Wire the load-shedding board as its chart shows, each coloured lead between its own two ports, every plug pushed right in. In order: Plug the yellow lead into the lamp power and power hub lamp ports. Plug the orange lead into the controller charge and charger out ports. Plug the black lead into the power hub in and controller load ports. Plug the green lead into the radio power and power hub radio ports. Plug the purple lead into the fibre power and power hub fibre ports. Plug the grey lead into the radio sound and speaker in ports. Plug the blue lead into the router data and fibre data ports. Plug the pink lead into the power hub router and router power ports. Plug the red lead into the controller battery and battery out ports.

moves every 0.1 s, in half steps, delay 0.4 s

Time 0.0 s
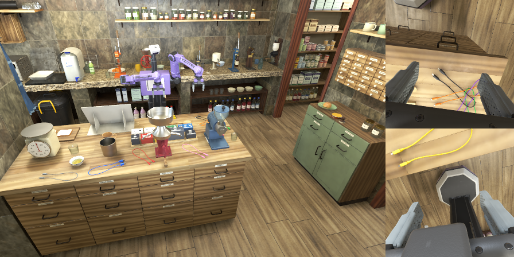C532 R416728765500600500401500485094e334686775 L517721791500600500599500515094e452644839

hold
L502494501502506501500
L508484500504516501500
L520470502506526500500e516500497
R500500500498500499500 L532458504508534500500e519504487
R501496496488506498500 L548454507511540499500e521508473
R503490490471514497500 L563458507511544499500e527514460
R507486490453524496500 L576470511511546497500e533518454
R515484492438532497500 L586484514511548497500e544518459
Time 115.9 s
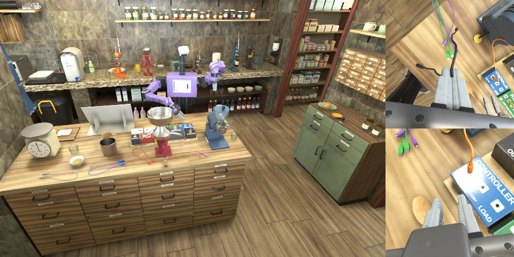C532 R482756708567573487480501402027e384724773 L554693727508600494442500418003e576662806

hold
hold
hold
hold
hold
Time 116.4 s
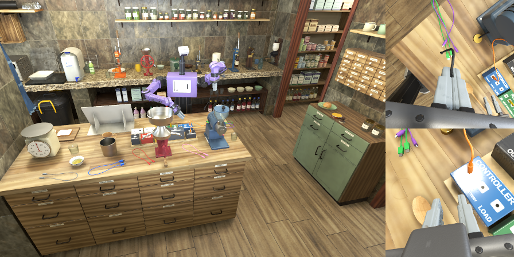C532 R482756708567573487480501402027e384724773 L554693727508600494442500419003e576663806

hold
hold
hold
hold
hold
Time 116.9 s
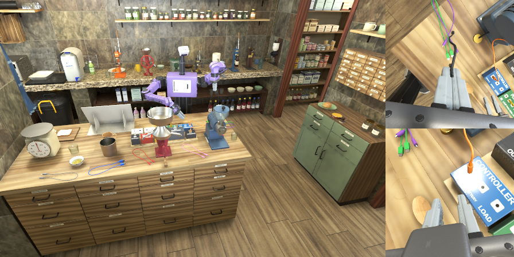C532 R482756708567573487480501402027e384724773 L554693727508600494442500419003e576663806

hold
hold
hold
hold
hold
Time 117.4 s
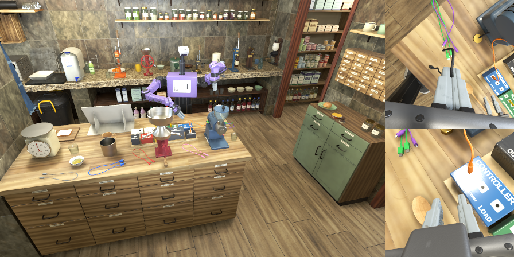C532 R482756708567573487480501402027e384724773 L554693727508600494442500419003e576663806

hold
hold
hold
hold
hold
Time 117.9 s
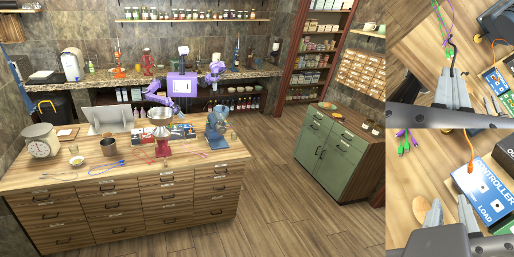C532 R482756708567573487480501402027e384724773 L554693727508600494442500419003e576663806

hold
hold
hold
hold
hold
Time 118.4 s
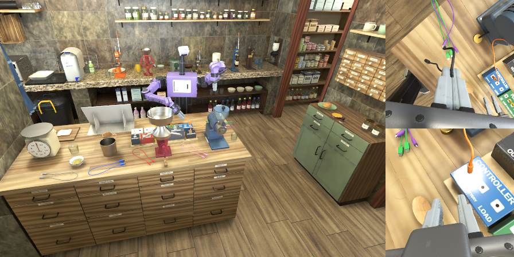C532 R482756708567573487480501402027e384724773 L554693727508600494442500419003e576663806

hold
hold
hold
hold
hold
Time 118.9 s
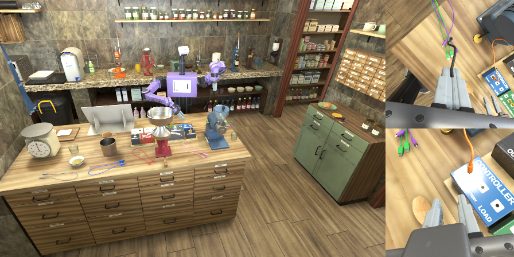C532 R482756708567573487480501402027e384724773 L554693727508600494442500419003e576663806

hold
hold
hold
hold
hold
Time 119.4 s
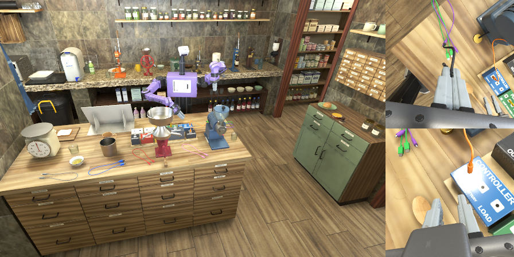C532 R482756708567573487480501402027e384724773 L554693727508600494442500419003e576663806

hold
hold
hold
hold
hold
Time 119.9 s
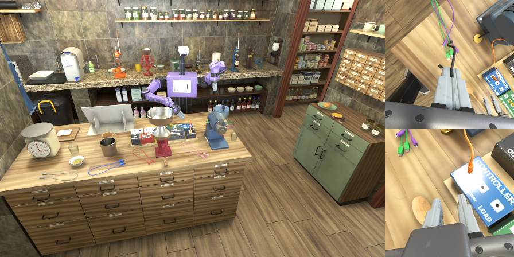C532 R482756708567573487480501402027e384724773 L554693727508600494442500419003e576663806

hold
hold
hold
L491504514502510501500
L480510529502520501500
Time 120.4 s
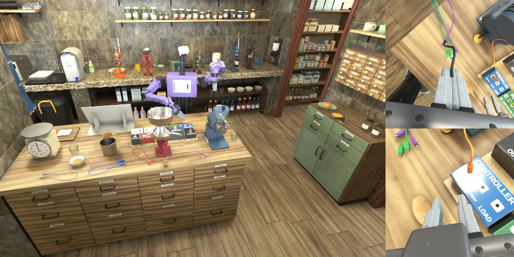C532 R482756708567573487480501402027e384724773 L554693727508600494442500419003e576663806

L466518548501530503500
L456524562503534503500
L445532569503536503500
L439538573505538504500
L432544569505538504500e531522516
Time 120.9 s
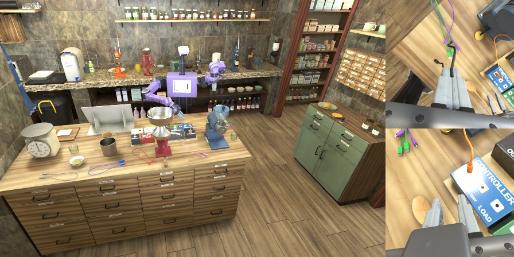C532 R482756708567573487480501402027e384724773 L553694729507600494437500422003e577663807

L427548565505538504500
R494494498500502500500 L424554556506538502500
R489486496 L422556549504538501500
R477472493500504500500 L416558541503538503500
R466460487500506500500 L412560533503536503500
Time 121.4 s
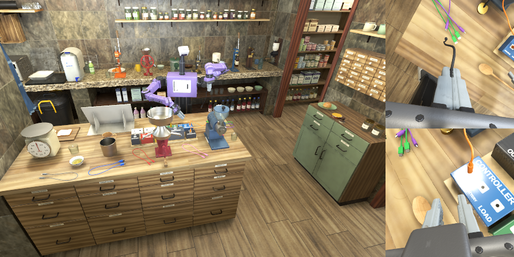C532 R482756708567573487480501402027e384724773 L541701743504600494419500441003e584666813

R453448481497508501500 L410562526505536504500
R444442478497508501500 L407564521504534501500
R435440473499508502500 L405564516503532503500e465504445
R432440470500508500500 L400564513503528503500e458504441
R434446471500508500500 L399564508503526503500
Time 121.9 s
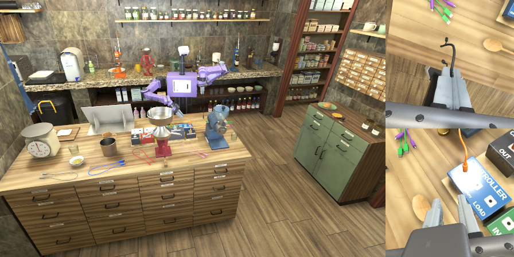C532 R478752707567573485478501402027e382722773 L525712752502600496407500464003e585668810

R439454473500508500500 L398562506502524501500
R443462474500508500500 L394562503501524503500
R449470476500508500500 L393562502501522503500
R460480479500508500500 L391562500501518503500
R473488485 L391564500501516503500e415516436
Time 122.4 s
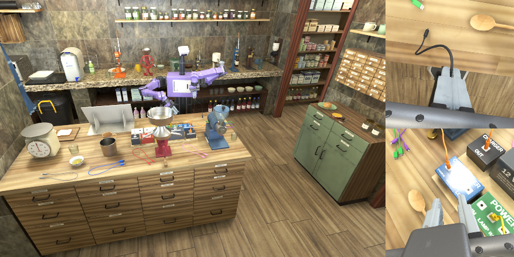C532 R465740701566573481472500404027e377716775 L505725755501600498401501485003e578668800

R486494491499504502500 L394566498501516503500e412524439
R493496496 L396570499501514503500e409530442
L398574499499512502500e407532448
L399578500499508502500
L402584499
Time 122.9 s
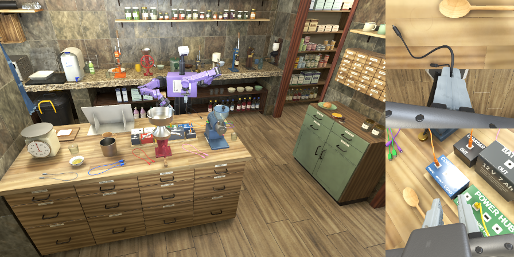C532 R456735697565573478468500405027e374713777 L483738755501600500400501499003e561669787

L406590498499502502500
L412596500
L420598500
L430596501e425560479
L441592502e436560482
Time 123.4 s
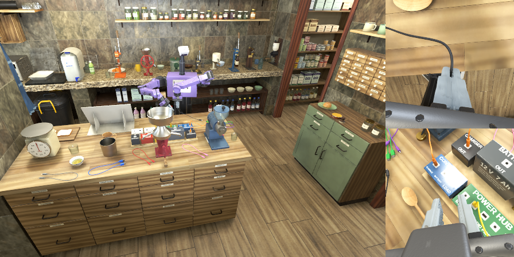C532 R456735697564573477467500406027e374713777 L465751755501600500400501506003e543675777

L456574501
L470556501
L481542500
L485534502
L489524501
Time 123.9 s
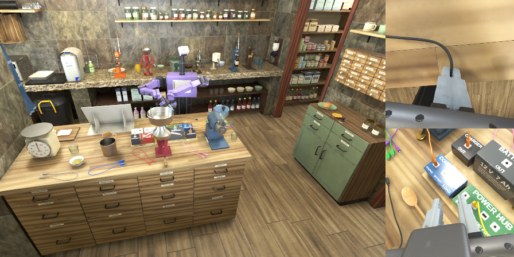C532 R456735697564573477467500406027e374713777 L448772755501600501400501506003e526686772

hold
hold
hold
hold
hold
